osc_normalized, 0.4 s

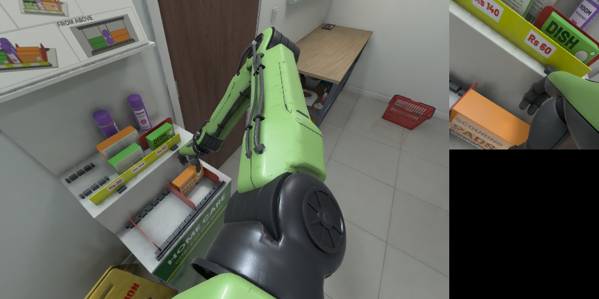R 423 -408 939, -2 2 -100, 99 -15 -2, 56, tips 15 11 124, 24 82 125, 6 82 125, -10 40 66. Base. Head -62 48. Camera 88 -70 1544, 31 -59 -74, -88 -47 0

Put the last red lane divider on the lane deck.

[-0.006, -0.006, 0.243, -0.002, 0.008, 0.000, -0.17, 0.000, 0.000, 0.000, 0.000, 0.000, 0.000, 0.000, 0.000, 0.000, 0.000, 0.000, 0.000, 0.000, 0.000, 0.000, 0.000, 0.000]
